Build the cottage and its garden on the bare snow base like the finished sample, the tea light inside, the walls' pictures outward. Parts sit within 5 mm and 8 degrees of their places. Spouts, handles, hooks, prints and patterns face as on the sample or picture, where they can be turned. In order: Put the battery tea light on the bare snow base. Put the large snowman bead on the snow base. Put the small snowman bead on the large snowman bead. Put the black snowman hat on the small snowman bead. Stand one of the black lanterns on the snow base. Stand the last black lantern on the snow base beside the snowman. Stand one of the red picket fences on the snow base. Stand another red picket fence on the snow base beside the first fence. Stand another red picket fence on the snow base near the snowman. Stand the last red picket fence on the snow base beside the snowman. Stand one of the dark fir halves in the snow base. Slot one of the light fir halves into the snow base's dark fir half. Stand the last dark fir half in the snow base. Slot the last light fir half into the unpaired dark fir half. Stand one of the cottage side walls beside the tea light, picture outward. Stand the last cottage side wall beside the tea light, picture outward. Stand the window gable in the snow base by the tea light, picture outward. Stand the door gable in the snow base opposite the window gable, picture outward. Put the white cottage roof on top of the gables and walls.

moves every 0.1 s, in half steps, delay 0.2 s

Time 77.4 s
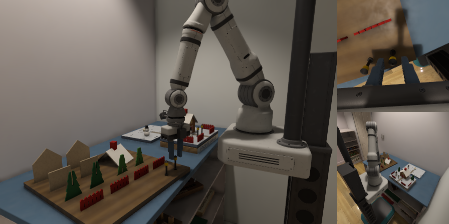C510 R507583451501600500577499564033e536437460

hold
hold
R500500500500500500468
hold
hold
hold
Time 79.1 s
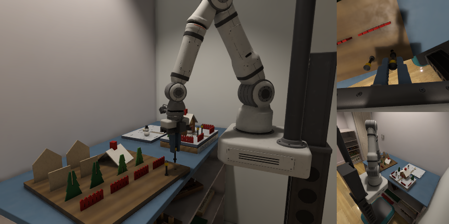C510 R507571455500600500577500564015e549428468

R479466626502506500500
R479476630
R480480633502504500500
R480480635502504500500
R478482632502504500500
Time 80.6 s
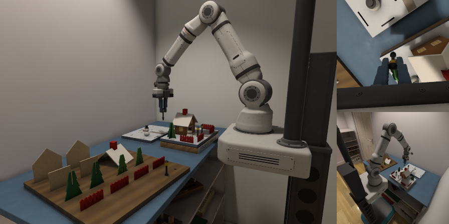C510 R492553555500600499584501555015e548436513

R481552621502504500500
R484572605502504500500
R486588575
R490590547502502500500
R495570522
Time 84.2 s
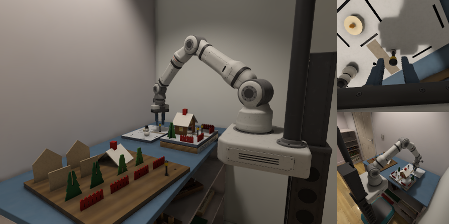C510 R487577589500600497586501551033e537458536

R511458382
R511476369500496500500
R512492368500496498500
R512500368500496498500
R510504367500496500500
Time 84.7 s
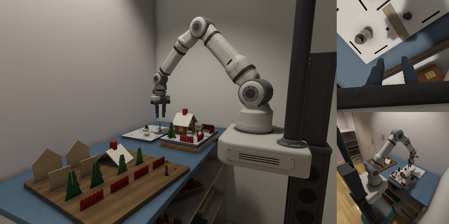C510 R489564562500600498584501554033e542441517

R510504365500496500500
R512504366498496500500
R512504366498496500500
R512504368500496500500
R510504367500496500500
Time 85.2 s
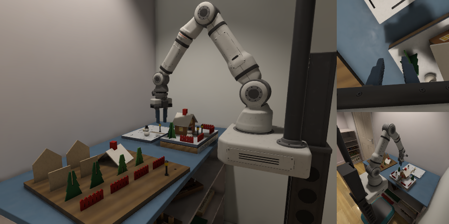C510 R492565526501600499582500557033e544433499

R510504365498496500500
R510506365498496500500
R510504365500496500500
R512504366500496500500
R512504366498496502500
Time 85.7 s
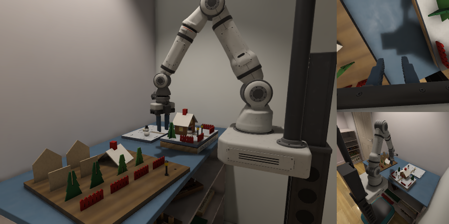C510 R495566492501600500580499560033e545430482

R510504365498496502500
R508506365498496500500
R510510367498496500500
R509520381498496500500
R506532403
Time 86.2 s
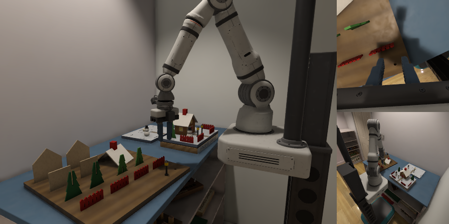C510 R497568457501600501578499562033e546430465

R503536439
R500532471
R500520492
R498506498500498500500
R498500500
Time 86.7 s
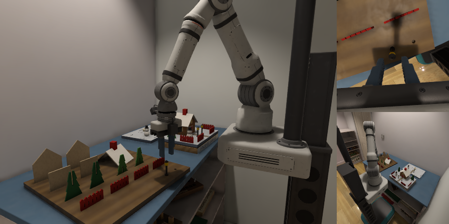C510 R499575439501600500577499564033e540435456

R500500500500500500500
R500502502
R500512502
R500522500
R500534500
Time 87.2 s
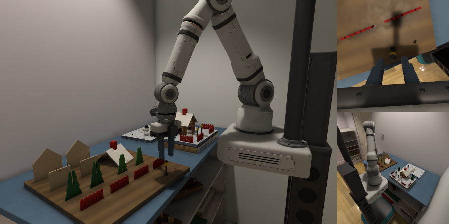C510 R499576439501600500577499564033e539436456

R500540500
R500532500
R500518500
hold
hold
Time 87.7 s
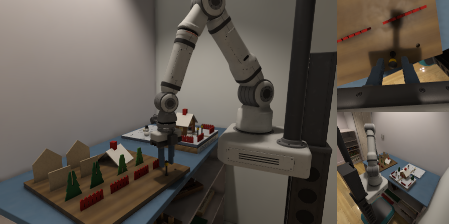C510 R498584439501600501577499564033e534440453

R500500500500500500468
hold
hold
hold
hold
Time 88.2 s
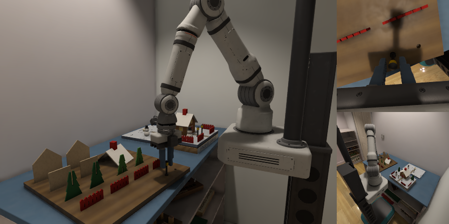C510 R499584439501600500577499564016e533440453

hold
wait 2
R500482500
R500460502
R499440512
R498432528
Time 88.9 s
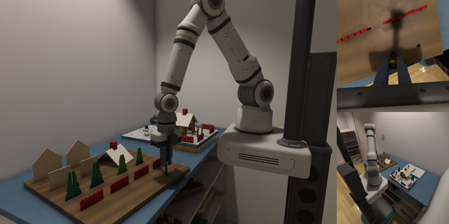C510 R498581439501600500577499564015e536438455

R490438565500502500500
R485452601500504500500
R480474625500506500500
R480490633
R480502635502504500500
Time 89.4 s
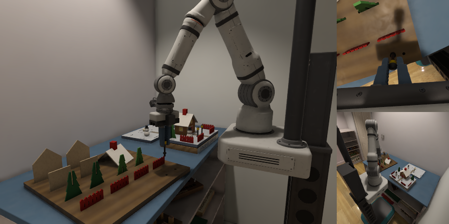C510 R496567459500600499578500562015e545430468

R480504635502504500500
R480506635502504500500
R479506637502504498500
R479506637502504498500
R481506637502504500500
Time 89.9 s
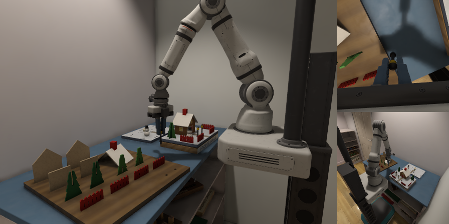C510 R491568493501600499581500559015e542432485

R482506635502504500500
R480506635502504500500
R477506636502504500500
R479506637502506500500
R482504635
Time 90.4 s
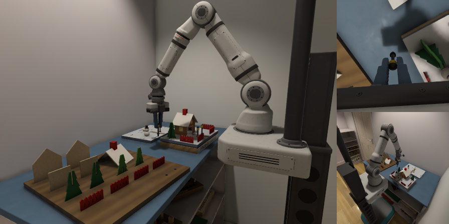C510 R486569528501600499583500556015e539438503

R480506635502504500500
R480508635502504500500
R481512631502504500500
R484524615500504500500
R486536593500504500500
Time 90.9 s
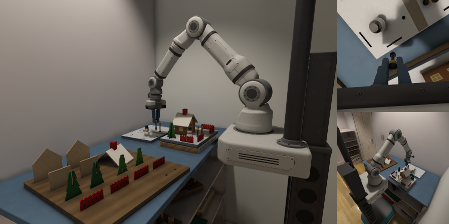C510 R482571563500600499585500553015e535449521

R490540557
R495534523
R497520504502500500500
hold
hold
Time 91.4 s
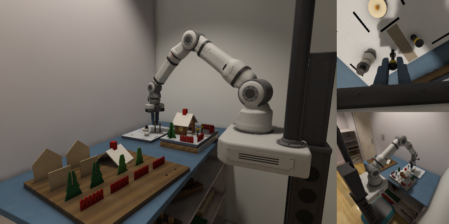C510 R480579577500600499586500551015e532459531

hold
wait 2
R502506498498500500500
R502510498496500499500
R500512500
R500508500
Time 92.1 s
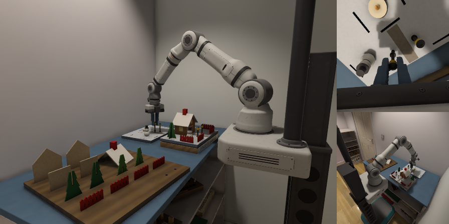C510 R480580577501600498586500551015e531460531

R500508500
R500508500
R500512500
R500516500
R500518498
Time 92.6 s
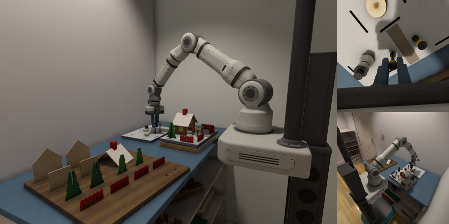C510 R480582577501600498586501551015e531461532

R500516498
hold
hold
R500508500500500498518
hold
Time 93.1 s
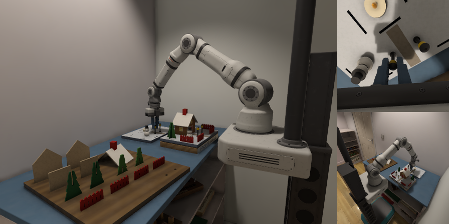C510 R480585577501600498586501551015e530462533

hold
hold
hold
hold
hold
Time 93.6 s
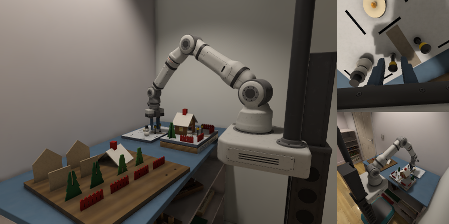C510 R480586577501600498586500551033e529463533

hold
R500486500
R500470498500500500488
R502448490500496500500
R505436477500490500500
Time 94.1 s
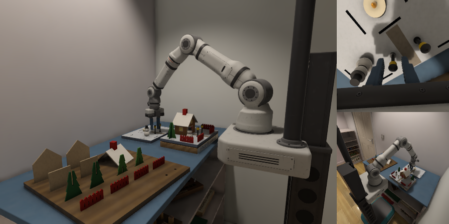C510 R479584577501600498586500551033e530461532

R508442444500472500500
R509460408500456500500
R512482384500446500500
R512498376500440500500
R514506374500438500500
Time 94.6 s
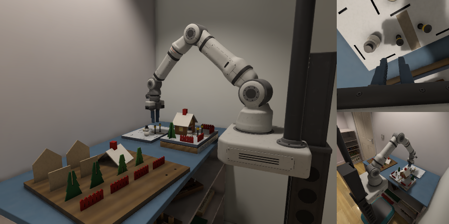C510 R481571563501600499572500570021e535448519

R513508372500438500500
R513508372498438500500
R513508372498440500500
R512508374500440500500
R513508372500438500500
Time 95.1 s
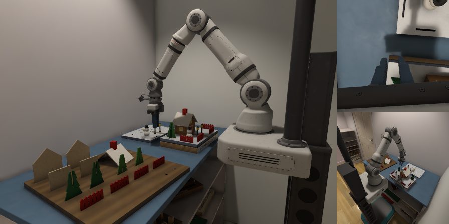C510 R484573529502600500523500597021e535440503

R513508372498438500500
R513508372498440500500
R513508372498440502500
R513508372498438502500
R515508372498438500500
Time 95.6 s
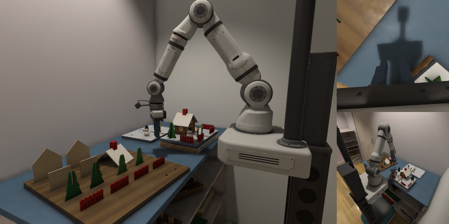C510 R487575496501600501468500595021e535436485

R512508374498440500500
R512512386498446500500
R510518406498456500500
R504524442498472500500
R500524471498488502500
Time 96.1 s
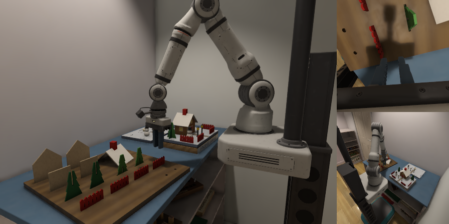C510 R491577464501600500424501565021e534437468

R498516491500496502500
R500506498
hold
hold
hold
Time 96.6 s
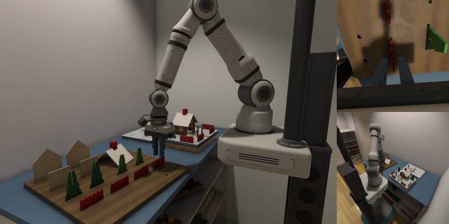C510 R491582458500600500418500557021e531439466

hold
R500510500
R500522500
R500536500498500498500
R500540500
R500532500500500500500
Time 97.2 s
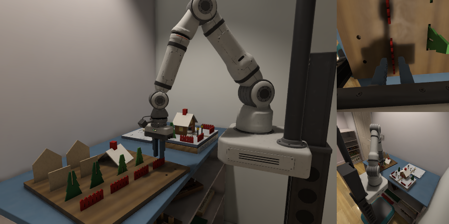C510 R491585458500600500418500558021e528442465

R502518500
hold
hold
hold
R500500500500500500480
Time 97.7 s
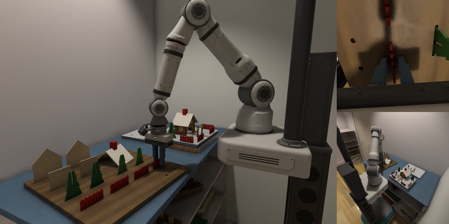C510 R491590458501600500418501558021e525445465

hold
hold
hold
hold
hold
hold
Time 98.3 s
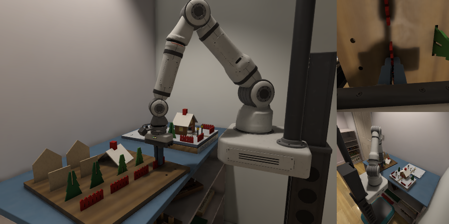C510 R491590458501600500418501558003e524445465

hold
R500480500
R500460500
R501436504500502500500
R501422513500504500500
R502406537500510500500
R503400562500516500500
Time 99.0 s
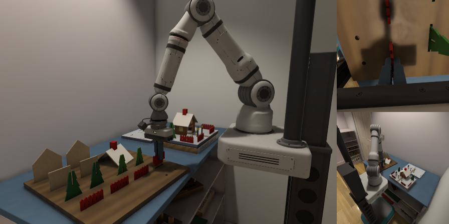C510 R491581459501600500419501558003e534437467

R504410589500522500500
R504430607500528498500
R505450622502532498500
R506462628502534500500
R505474630502534500500
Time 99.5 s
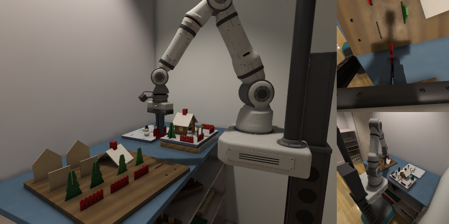C510 R492559479501600499431501573003e551427480

R505484632502534500500
R504492634502534498500
R504496634502536498500
R506502634502536500500
R506506634502536500500
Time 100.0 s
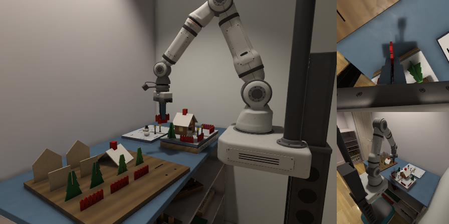C510 R494553513501600499457501590003e554427493

R504508634500536500500
R504508634500534500500
R504510634502534500500
R506510634502536498500
R504512634502536498500
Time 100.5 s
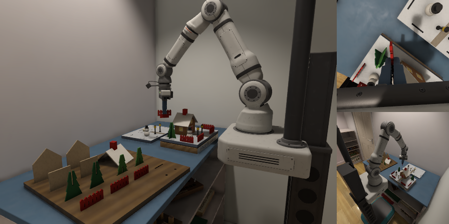C510 R496554548500600498487502599003e550433509

R505514632502534500500
R505518630502534500500
R505524630500536500500
R503534629500534500500
R504544626502532500500
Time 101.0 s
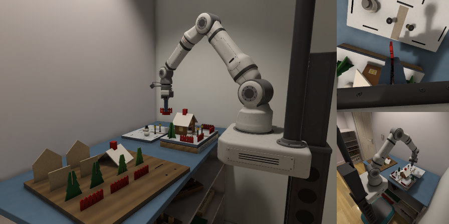C510 R497558582500600499519501598003e547445529

R504560615502530500500
R505574603502528500500
R502586578502522500500
R500586549502514500500
R499568522
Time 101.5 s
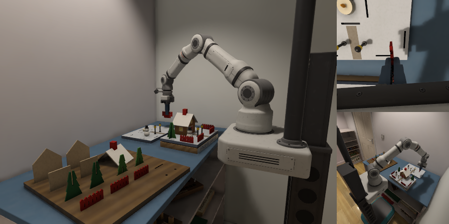C510 R499572612500600499545501589003e544467548

R498544508
R500520500
hold
hold
hold
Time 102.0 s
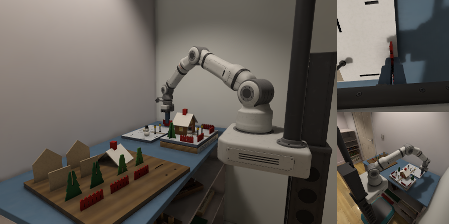C510 R499585617500600499549500587003e542475552

R500508500
R500514500
R500514500
R500508500
R500506498
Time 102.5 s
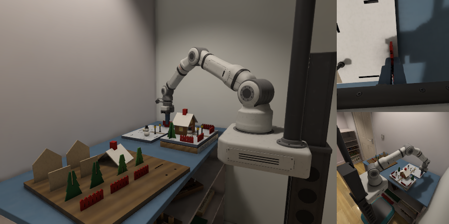C510 R499587617500600499549500587003e542476553

R500508498
R500512500
R500516500
R500516500
R500516500
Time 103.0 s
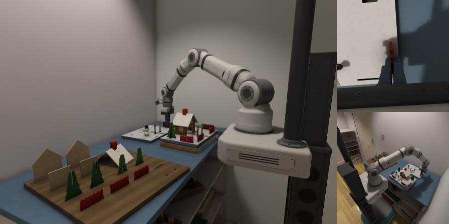C510 R499590617500600500549500587003e541477553

hold
hold
R500510500500500500517
hold
hold
hold
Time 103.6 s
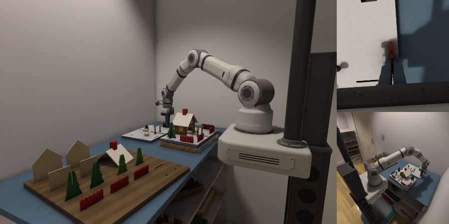C510 R499591617500600500549500587004e541479554

hold
hold
R500498500
hold
hold
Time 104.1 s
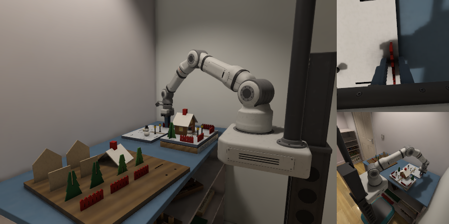C510 R499592617500600500549500587020e541479554

hold
R500486500
R500470500
R501444496
R501428488498498500500
